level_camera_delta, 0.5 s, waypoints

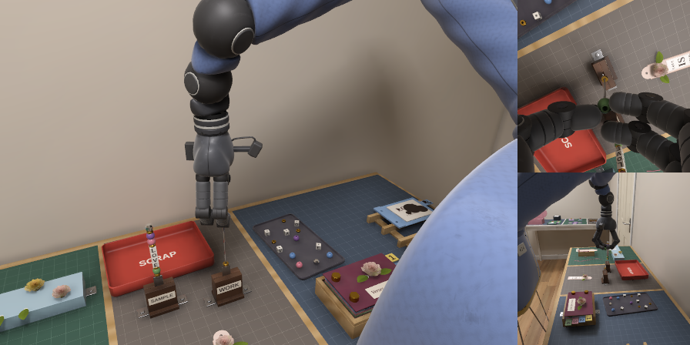R -81 403 602, 1 100 0, -6 0 -100, 3, tips 0 -14 159, 15 14 161, -15 8 158. Camera 609, 0 46 89, 100 1 0

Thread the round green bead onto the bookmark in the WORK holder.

R500541499500500500498t500503498i500494497m500500500
